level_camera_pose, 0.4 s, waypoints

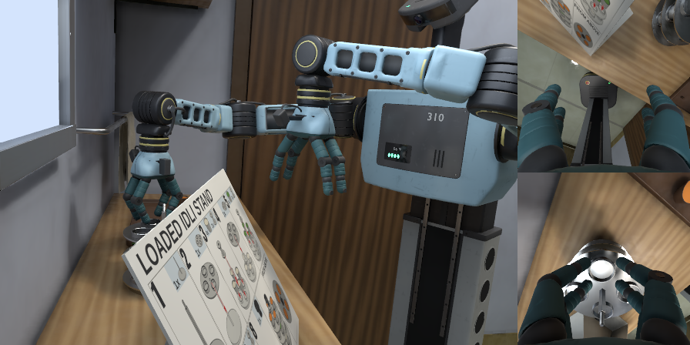R -207 253 877, 0 100 0, 72 0 70, 33, tips 18 -25 132, 19 24 131, -19 25 131, -19 -25 131. L 98 141 779, 0 100 0, -67 0 74, 112, tips 19 66 131, 19 -66 131, -19 -66 131, -19 66 131. Base. Camera 386, 1 17 99, 100 -7 0
R448563469500600500572500570033t500500500i500500500m500500500r500500500 L524535445500600500433500574112t500500500i500500500m500500500r500500500 B500500500

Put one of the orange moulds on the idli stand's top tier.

R450562490500600500572500570033i500501500
